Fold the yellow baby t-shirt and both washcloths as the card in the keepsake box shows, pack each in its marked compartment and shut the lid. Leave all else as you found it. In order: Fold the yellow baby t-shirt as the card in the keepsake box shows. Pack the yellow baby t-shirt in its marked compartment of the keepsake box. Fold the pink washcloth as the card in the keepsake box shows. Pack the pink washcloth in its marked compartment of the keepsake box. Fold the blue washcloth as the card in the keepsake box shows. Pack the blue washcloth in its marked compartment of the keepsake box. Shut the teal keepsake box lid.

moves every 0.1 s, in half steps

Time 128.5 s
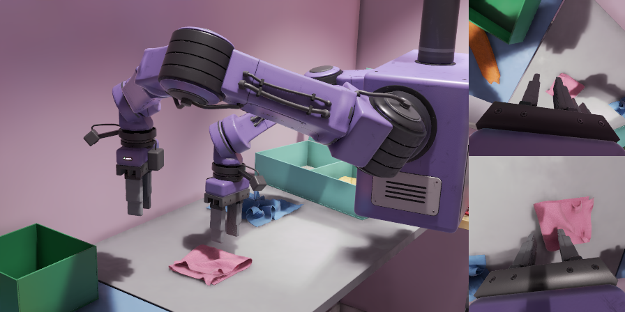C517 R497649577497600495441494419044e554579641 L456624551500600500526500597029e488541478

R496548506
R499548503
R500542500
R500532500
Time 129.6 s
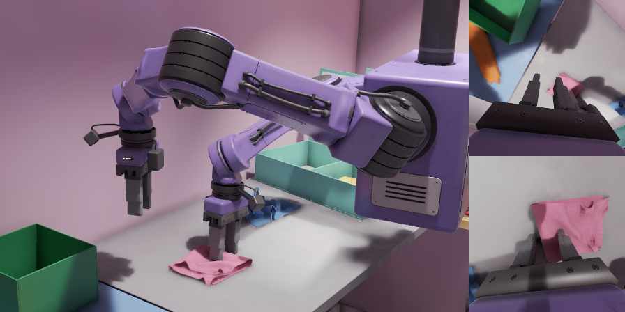C517 R497659578496600495442494419044e554584640 L456624551500600500526500597029e488541478

R500506500
R500508500
R500508500
R500508500
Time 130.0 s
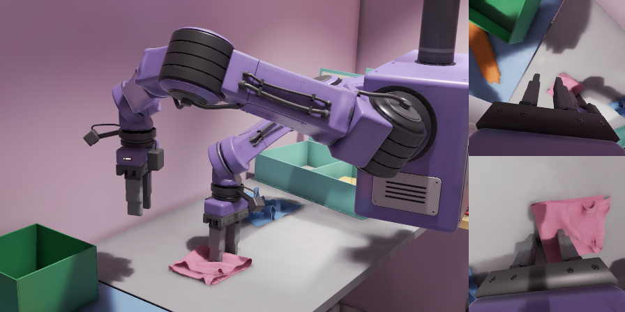C517 R497660578496600495442494419044e554584640 L456624551500600500526500597029e488541478

R500508500
R500508500
R499508498498500501494
R499506496
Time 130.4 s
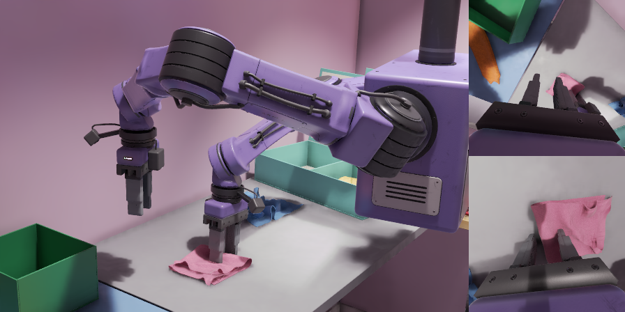C517 R497660578496600495442494419043e554585640 L456623551500600500526500597029e488541478

R496506495500500500493
R494506494
R494506494500500500493
R494506494
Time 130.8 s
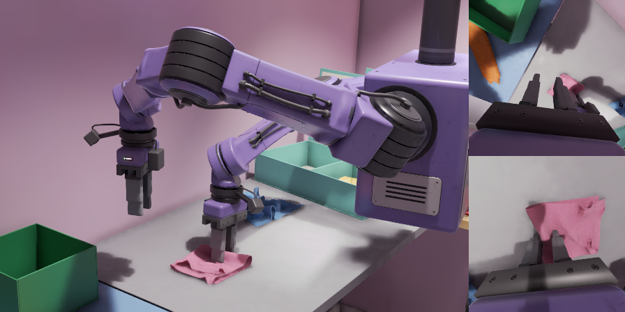C517 R496660577496600495442493419023e554585639 L456624551500600500526500597029e488542478

R496506493500500500494
R496506493
R496504493502500499492
R496506493
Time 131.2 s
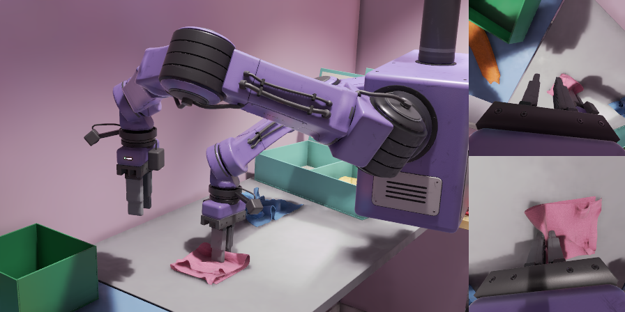C517 R495660576496600494442493419011e553585638 L456623551500600500526500597029e488542478

R495506491500500500494
R496506493500500500494
R496506493
hold
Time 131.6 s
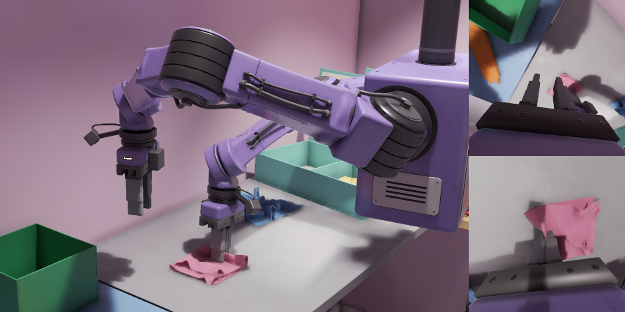C517 R494660575495600495442493419005e552584637 L456623551500600500526500597029e488541478

hold
R499506498499500498490
hold
hold
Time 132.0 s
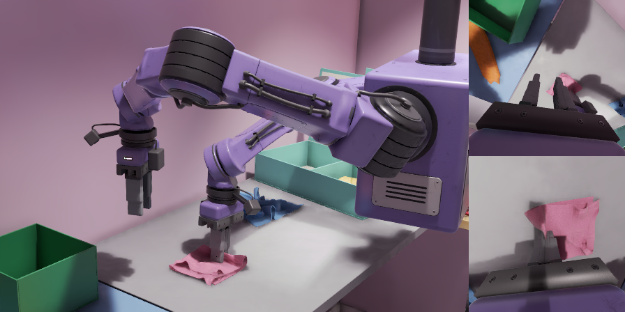C517 R494660574496600494442493419004e552584637 L456623551500600500526500597029e488541478

hold
R496488495502500499500
R493474490506500498500
R488452483507500496500
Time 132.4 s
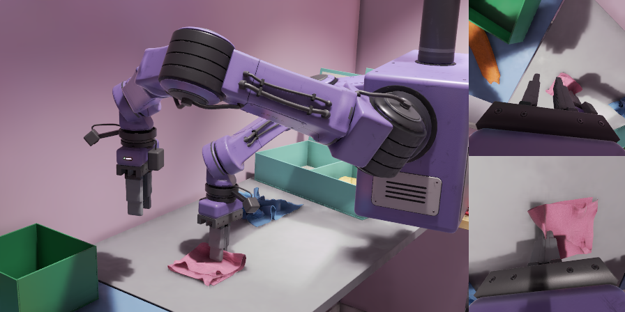C517 R494659574496600495442494419004e551583636 L456624551500600500526500597029e488542478

R488432481509502495500e475460474
R488418483507502496500e479454480
R492410488505502496500e486452488
R495406491e489448493
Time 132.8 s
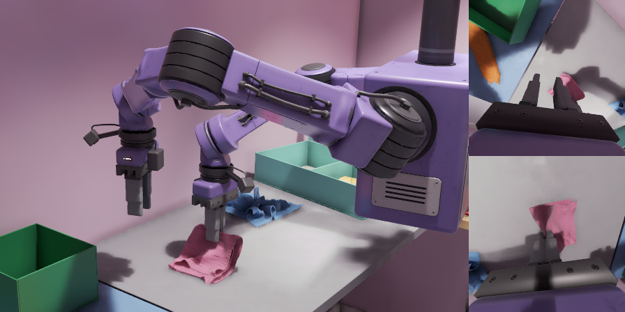C517 R492646571499600500441499419004e548576633 L456624550500600500526500597029e488542478

R496406495501502497500e496444499
R497410497e496448499
R499418498e501454502
R502428508500502500500e504458507
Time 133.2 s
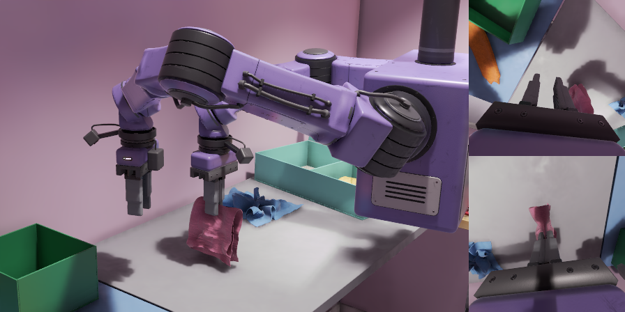C517 R491630570500600500440500420004e547567633 L456623551500600500526500597029e488541478

R506434519500504500500e512460517
R512440538e520466529
R517444553500504500500e531470543
R525450570e540470552
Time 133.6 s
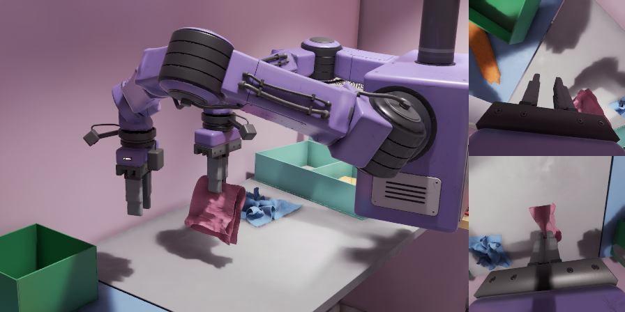C517 R493620576499600500439499421004e550561637 L456624551500600500526500597029e488542478

R528452581502504499500e548474558
R531456591501504497500e553478559
R531460595501504497500e560482561
R529466596499504498500e560486556
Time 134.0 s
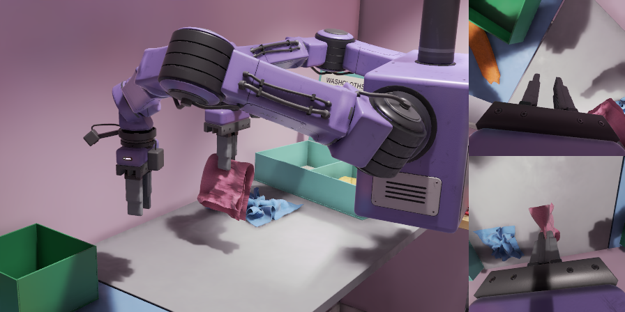C517 R497613589499600500437500422004e559558647 L456624551500600500526500597029e488542478

R528470592e561488552
R526474588501504497500e553488542
R525476584503506497500e549488535
R523478585505508496500e545488530
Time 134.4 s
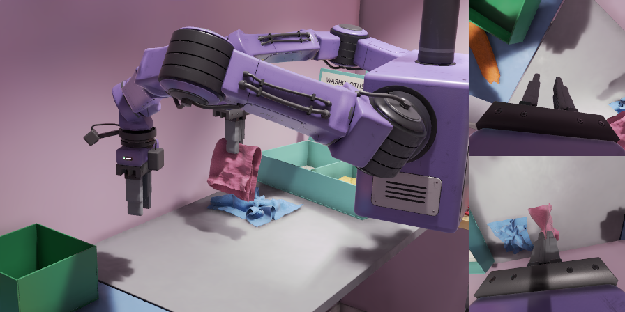C517 R502609604500600500436500423004e568556655 L456623551500600500526500597029e488542478

R521482586506508494500e542492526
R520484588506508494500e542494524
R520486588506506494500e541496523
R520488588504506494500e540496521
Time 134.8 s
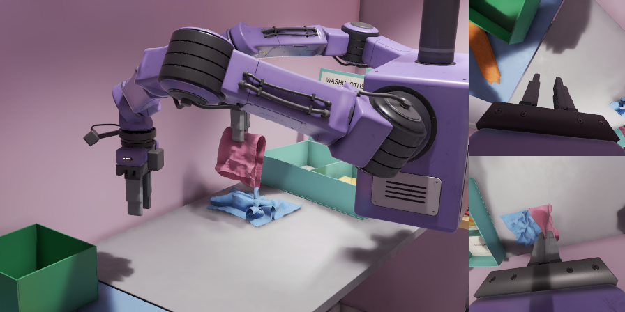C517 R505605620503600504432505427004e575555660 L456624551500600500526500597029e488541478

R519490586504506494500e538500519
R516492575504506494500
R512496557
R507498534
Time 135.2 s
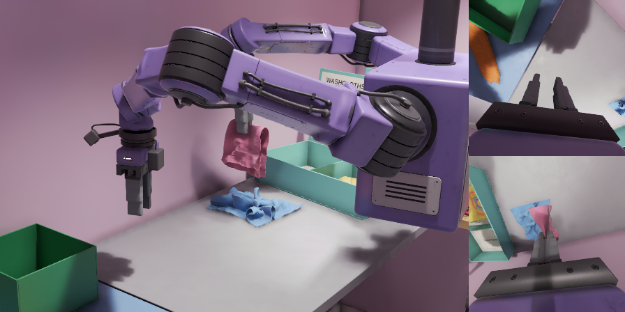C517 R508604632506600505430508429004e581554662 L456623551500600500526500597029e488541478

R503500516502502499500
hold
hold
hold
